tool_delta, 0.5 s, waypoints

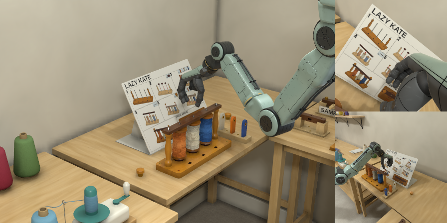R 100 828 2047, -1 100 1, -74 -2 67, 44, tips 20 24 149, 31 88 150, 8 88 150, -14 48 79. Base. Camera 1013, 0 39 92, 100 -1 0

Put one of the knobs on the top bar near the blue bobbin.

R327520567501500506499t500500500m500499500r500500500 B500500500
